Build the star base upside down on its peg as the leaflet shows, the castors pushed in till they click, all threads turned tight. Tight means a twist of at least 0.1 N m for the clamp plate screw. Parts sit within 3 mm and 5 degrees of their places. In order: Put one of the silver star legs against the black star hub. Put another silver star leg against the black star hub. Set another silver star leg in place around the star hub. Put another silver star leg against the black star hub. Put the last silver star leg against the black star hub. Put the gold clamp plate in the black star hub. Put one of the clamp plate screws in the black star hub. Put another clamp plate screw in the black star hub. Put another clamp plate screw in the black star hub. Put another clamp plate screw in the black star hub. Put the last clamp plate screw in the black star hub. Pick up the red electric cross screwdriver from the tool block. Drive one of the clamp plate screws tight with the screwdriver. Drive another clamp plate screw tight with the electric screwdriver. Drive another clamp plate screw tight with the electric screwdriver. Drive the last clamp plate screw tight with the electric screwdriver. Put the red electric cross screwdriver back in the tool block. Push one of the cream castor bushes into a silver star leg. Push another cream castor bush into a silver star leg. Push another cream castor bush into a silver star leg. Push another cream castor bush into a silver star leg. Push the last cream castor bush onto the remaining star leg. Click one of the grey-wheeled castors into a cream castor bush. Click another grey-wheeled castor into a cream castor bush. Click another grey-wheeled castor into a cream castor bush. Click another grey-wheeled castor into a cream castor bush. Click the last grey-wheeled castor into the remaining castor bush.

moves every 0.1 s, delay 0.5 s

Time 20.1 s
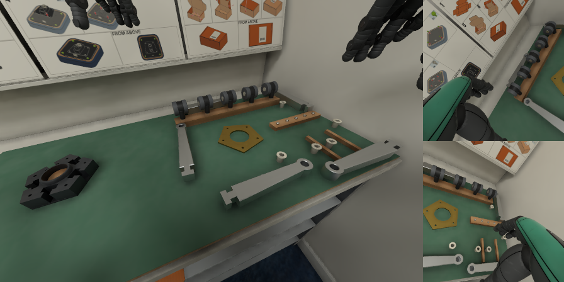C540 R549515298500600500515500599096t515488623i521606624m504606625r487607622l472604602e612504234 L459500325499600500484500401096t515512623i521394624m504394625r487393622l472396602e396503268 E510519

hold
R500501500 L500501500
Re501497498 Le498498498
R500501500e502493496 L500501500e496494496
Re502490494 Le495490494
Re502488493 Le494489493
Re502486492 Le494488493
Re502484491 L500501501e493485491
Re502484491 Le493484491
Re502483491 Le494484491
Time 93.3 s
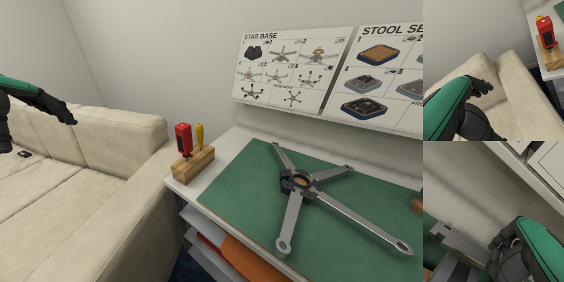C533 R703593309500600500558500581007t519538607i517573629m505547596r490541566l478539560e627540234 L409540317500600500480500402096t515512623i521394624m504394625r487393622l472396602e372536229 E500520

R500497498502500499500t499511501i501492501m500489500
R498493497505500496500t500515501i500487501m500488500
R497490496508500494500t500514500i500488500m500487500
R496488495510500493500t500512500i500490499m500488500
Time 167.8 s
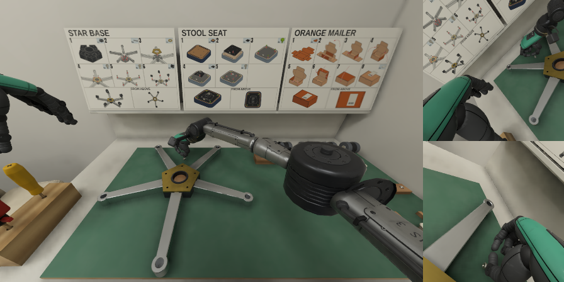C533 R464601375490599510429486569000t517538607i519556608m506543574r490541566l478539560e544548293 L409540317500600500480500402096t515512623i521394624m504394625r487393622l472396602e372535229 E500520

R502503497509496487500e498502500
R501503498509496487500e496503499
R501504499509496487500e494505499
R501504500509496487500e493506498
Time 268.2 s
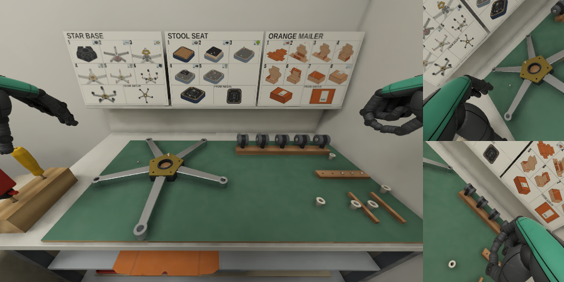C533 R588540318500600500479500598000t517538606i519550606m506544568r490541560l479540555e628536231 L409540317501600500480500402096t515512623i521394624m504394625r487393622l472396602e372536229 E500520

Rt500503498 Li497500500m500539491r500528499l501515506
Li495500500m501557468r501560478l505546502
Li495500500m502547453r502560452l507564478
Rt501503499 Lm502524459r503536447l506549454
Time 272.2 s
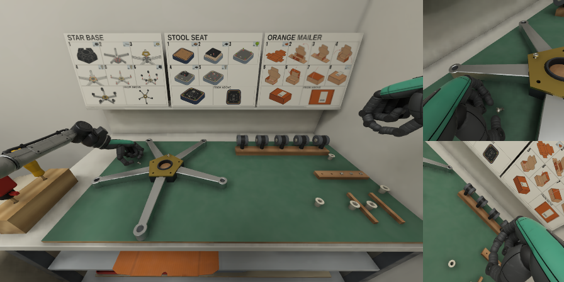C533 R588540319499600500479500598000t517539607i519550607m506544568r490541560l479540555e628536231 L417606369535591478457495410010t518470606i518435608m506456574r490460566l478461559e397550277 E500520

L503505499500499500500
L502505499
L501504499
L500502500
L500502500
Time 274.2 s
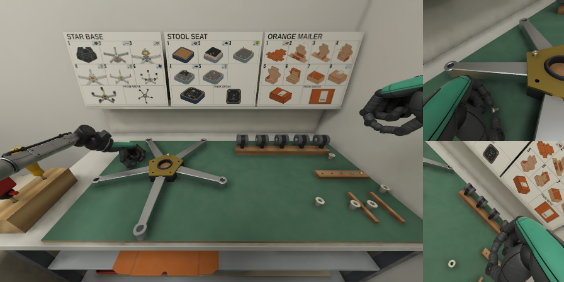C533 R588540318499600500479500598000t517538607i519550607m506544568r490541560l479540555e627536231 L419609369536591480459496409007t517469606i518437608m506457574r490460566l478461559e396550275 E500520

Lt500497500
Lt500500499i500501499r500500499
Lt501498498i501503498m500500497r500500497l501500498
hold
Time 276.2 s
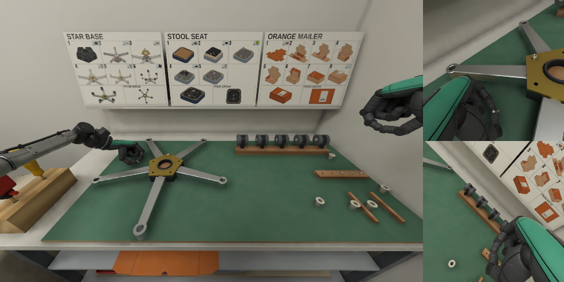C533 R588540318499600500479500598000t517539607i519551607m506544568r490541560l479540555e627536231 L419606368536591479459495409000t517465606i519444607m506456566r490459559l478459553e395549275 E500520

L504484499502501502500
Rt501502498 L509471498504502504500
L516473497508504507500e487482488
L522486497511507510500
L525494497512508511500
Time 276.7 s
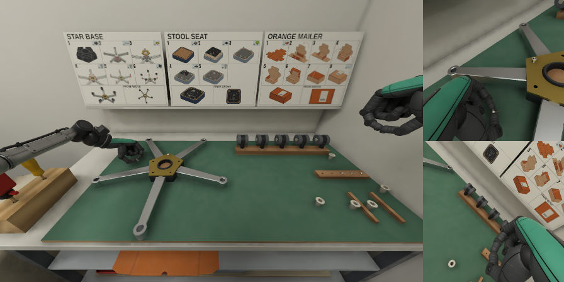C533 R588540318499600500479500598000t517539607i519551607m506544568r490541560l479540555e628536231 L419605369536591479459495409000t517465606i519444607m506456567r490458560l478460554e395548275 E500520

L526498497513508512500
L525499496513507512500
L525499496513507511500
L525499496513508511500
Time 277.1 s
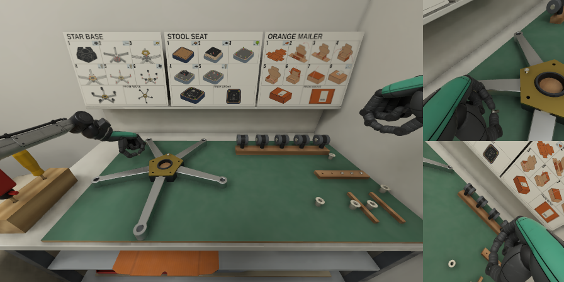C533 R588540318499600500479500598000t517539606i519550607m506544568r490541560l479540555e628536231 L424596368527595486455500411000t517465606i519444607m506456567r490458560l478460554e391543272 E500520

L526500496513508512500e500490499
L526500496513508512500
L525500496513508512500
L525501495513507511500
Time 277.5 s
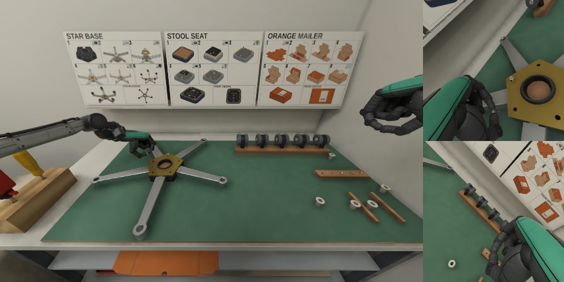C533 R588540318499600500479500598000t517539606i519550607m506544568r490541560l479540555e628536231 L434595367509600502445507417000t517465606i519444607m506456567r490458560l478460554e388540268 E500520

L525500496513507511500
L525500496513508512500
L525500496513508512500
L524502496513507512500
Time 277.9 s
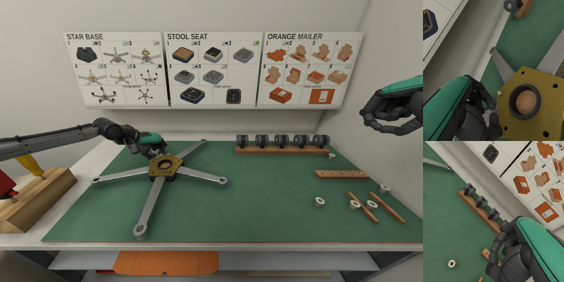C533 R588540319499600500479500598000t517539606i519550607m506544568r490541560l479540555e627536231 L444595366493597522433512426000t517465606i519444607m506456567r490458560l478460554e388536268 E500520

L523502497513507512500
L521502497512507510500
L516503497509505508500
L509502498505503504500
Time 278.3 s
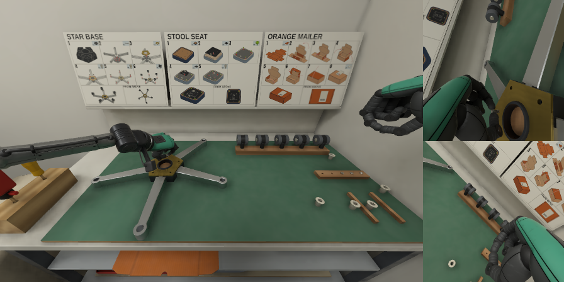C533 R588540318499600500479500598000t517539606i519550607m506544568r490541560l479540555e628536231 L455595365480589542423513437000t517465606i519444607m506456567r490458560l478460554e390535269 E500520

hold
hold
hold
L499502500
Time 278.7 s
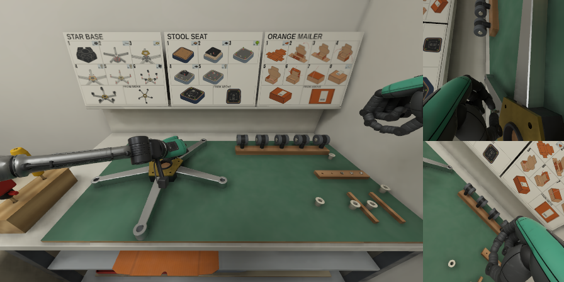C533 R588540318499600500479500598000t517539606i519550607m506544568r490541560l479540555e627536231 L464596364472576559416510447000t517465606i519444607m506456567r490458560l478460554e392538273 E500520

L499504499
L499504499e501498501
L499504499
L500502499500500501500
hold
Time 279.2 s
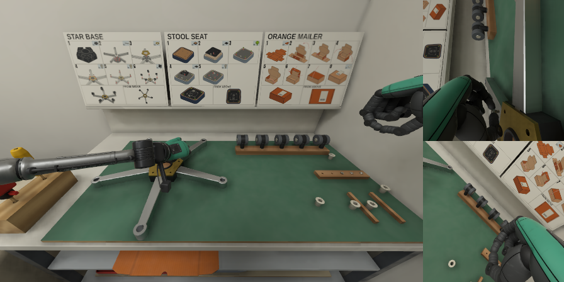C533 R588540319499600500479500598000t517539606i519550607m506544568r490541560l479540555e628536231 L466596364472574561415510449000t517465606i519444607m506456567r490458560l478460554e393539273 E500520

hold
hold
hold
hold
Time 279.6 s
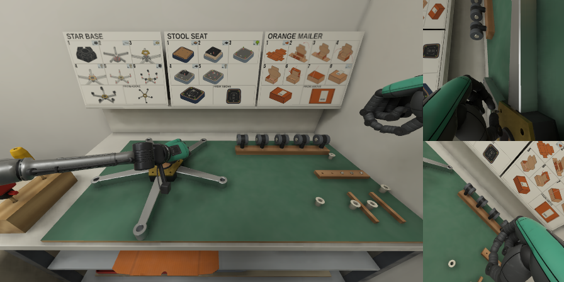C533 R588540318499600500479500598000t517539606i519550607m506544568r490541560l479540555e628536231 L465598364472574561415510449000t517465606i519444607m506456567r490458560l478460554e393539273 E500520

hold
L500500500
L500501500
L500502499
hold
L500501500
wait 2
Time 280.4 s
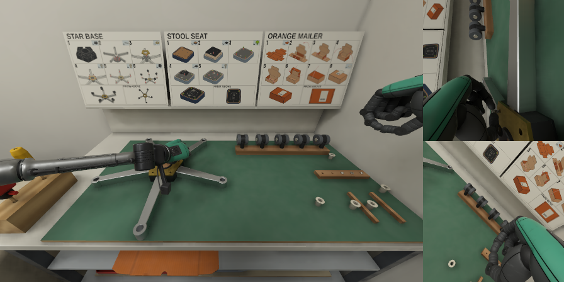C533 R588540318499600500479500598000t517539606i519550607m506544568r490541560l479540555e627536231 L465598364471574561415509449000t517465606i519444607m506456567r490458560l478460554e393539274 E500520

hold
L500500499
L500501499
L500502500
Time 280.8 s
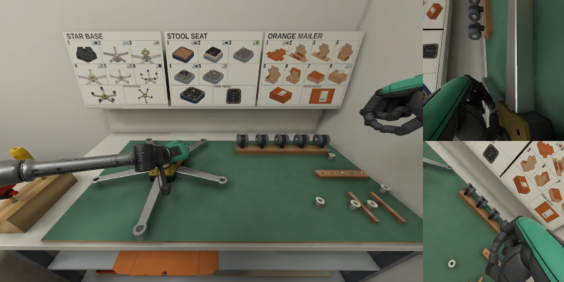C533 R588540318499600500479500598000t517539606i519550607m506544568r490541560l479540555e628536231 L465599364471574561415509449000t517465606i519444607m506456567r490458560l478460554e393539274 E500520

L500502500
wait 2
Lt501499500m500500501
Li500501500
Lt500501500i500499500m500500499
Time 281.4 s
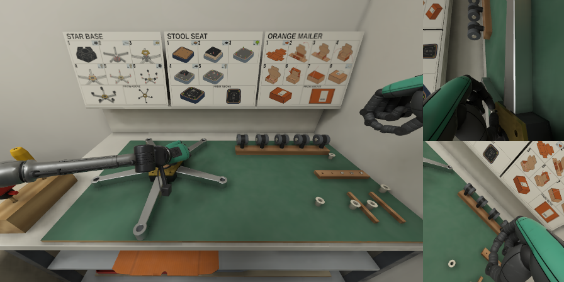C533 R588540318499600500479500598000t517539606i519550607m506544568r490541560l479540555e627536231 L465599364471574561415509449000t517465606i519444607m506456567r490458560l478460554e393540274 E500520

Lt500502500m500500499
Lt500503500i500498499
Lt500503501i499497500
Lt500507502i499493500m500500502r500500501l500500501
Lt501507502r500500502l501501502
Lt501507501m500500505l501501504
Lt502506501m500501505r500500502
Lm500501505r500500502l500501502
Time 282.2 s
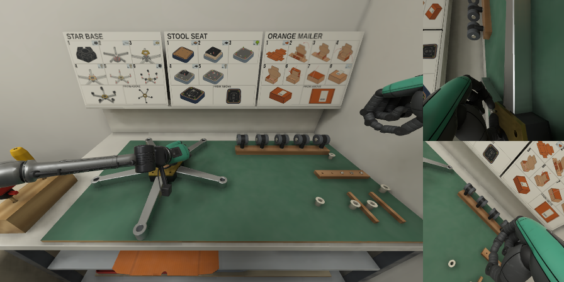C533 R588540318499600500479500598000t517539606i519550607m506544568r490541560l479540555e627536231 L465599364471574561415509449003t517467605i519442607m507456567r490458560l478460554e393540274 E500520

Rt500503499i500498500 Lt503504501l500500502
Lt503503501r500500502
Ri500499500
Lt503502502r500500502
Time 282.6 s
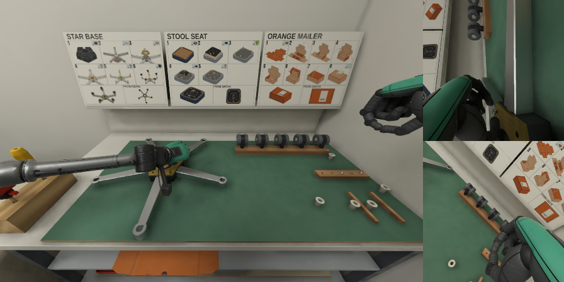C533 R588540318499600500479500598000t517539606i519550607m506544568r490541560l479540555e627536231 L465599364471574561415509449011t516472606i518436607m507456570r490458562l479461557e393540274 E500520

L499498499r500501501
L499493499t504501502
L499486500r500501501
L500481500t500498499
L501486500t498497499
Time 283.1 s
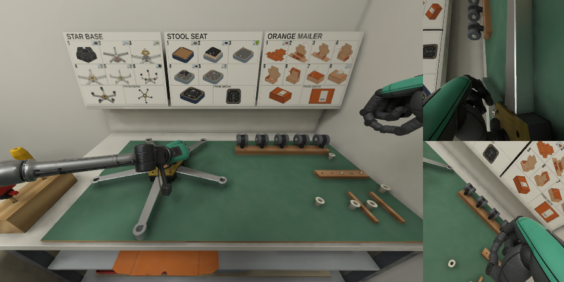C533 R588540318499600500479500598000t517539607i519550607m506544568r490541560l479540555e627536231 L465599364471574561415509449013t516474606i518435607m507457574r490459564l479461559e393540274 E500520

hold
hold
Lt499499500
R501502501 L499498499
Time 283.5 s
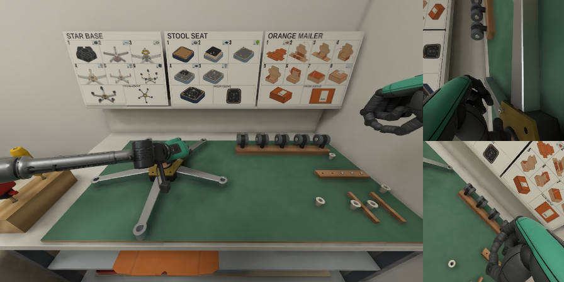C533 R588540318499600500479500598000t517539607i519550607m506544568r490541560l479540555e628536231 L465595364471574561415509449014t520475608i518435607m507457574r490460566l479461559e393538273 E500520

R508512507t501499499i500503500m500500501r500499501l500500501 L494487495499498498500
R516524514t501494500i499510501m500500502r500500502l500500502 L488474490497495496500
R522534519499501500500t500490501i498514501m500501504r500500502 L480468484494492494500
R526539522t500490502i498512501r500500502l500500502 L473468478492489492500e481485474
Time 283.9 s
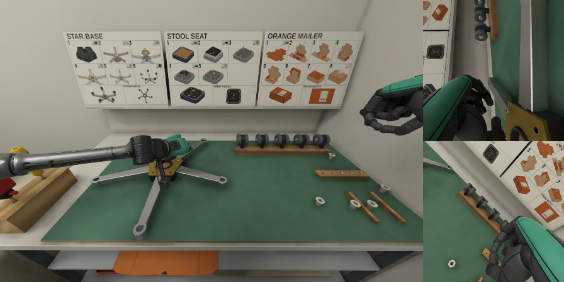C533 R588540318499600500479500598000t517539607i519550607m506544568r490541560l479540555e627536231 L465593364471574561415509449011t518472607i518435607m507457574r490460566l479461559e393537273 E500520

R527541523499501499500t500494500m500500502r500500502l500500502 L469470475491488491500
R527540523t500498499m500500502r500500502 L467471475491488491500
R526541524r500500502 L467472475491487491500
R526541524500501500500m500500502l500500501 L468471475491487491500
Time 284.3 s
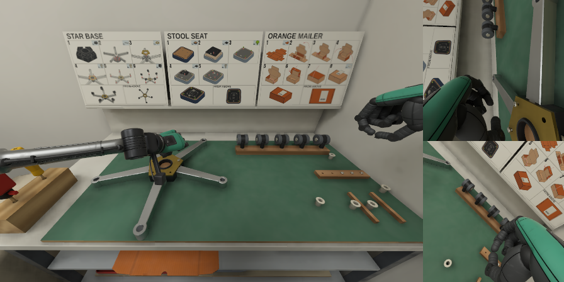C533 R593547323499600500479500598000t518536606i519556607m506544569r490541562l479540556e628537230 L462586361471577557418511444010t517471607i518435607m507457574r490460566l479461559e390535270 E500520

R526541524499501500500r500499501 L468471475490487491500
R526541524r500499501l500499501 L467472475490488491500
R526540524500501499500 L467472474491488491500
R525539522 L467471474491487491500
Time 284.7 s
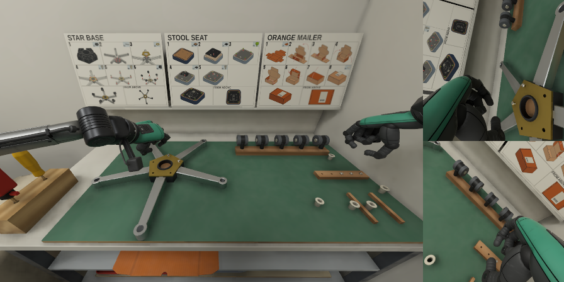C533 R605565333500600498480502598011t517528607i517566608m506544573r490541564l478540558e628539231 L448574350473586543430513429010t517471607i518435607m507457574r490460566l479461559e382531258 E500520

R522537519500501499500 L467471475490487490500
R518533517l501500500 L466472475490487490500
R512529512 L466472474490488491500
R506523507 L467472475491488491500
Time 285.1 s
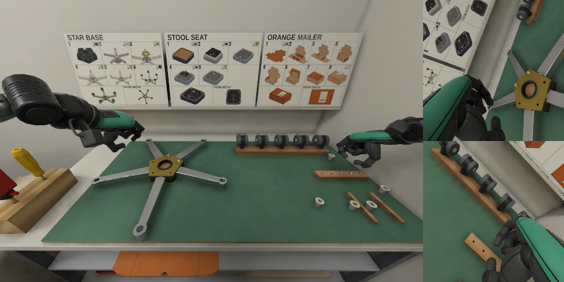C533 R616583344500600496481504598011t517528606i517566608m506544574r490540566l478540559e626541238 L435562338479594527446512416010t517471607i518435607m507457574r490460566l479461559e376532245 E500520

R503513502 L471475478492489492500
R501504500 L477481483493491494500
L487489490496495497500
hold
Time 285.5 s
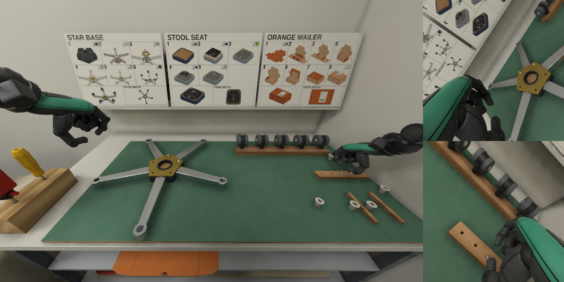C533 R625598352500600495482505598011t517528606i517566608m506544574r490540566l479539559e624545246 L421550327490599511465507407010t517471607i518435607m507457574r490460566l479461559e373534235 E500520

hold
hold
hold
hold
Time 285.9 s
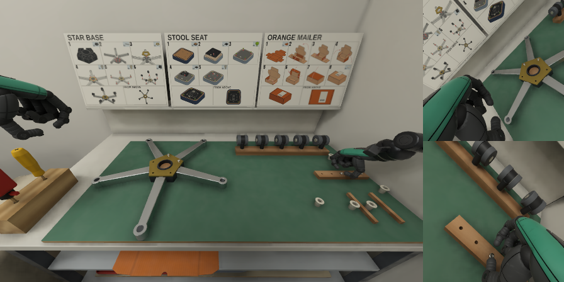C533 R626603353501600495482505598011t517528606i517566608m506544574r490540566l479539559e623547248 L410541318500600501479500402010t517471607i518435607m507457574r490460566l479461559e372535230 E500520

R500499500
R500499501
hold
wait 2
R501503499499500500500
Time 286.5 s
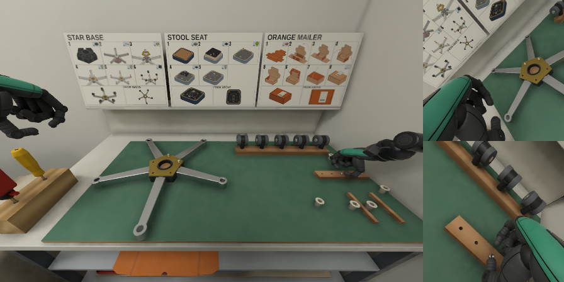C533 R626603353501600496482505598011t517528606i517566608m506544574r490540566l479539559e623547248 L410540318500600500479500402010t517471607i518435607m507457574r490460566l479461559e372535229 E500520

R503507499
R502509499
R501508500
hold
hold
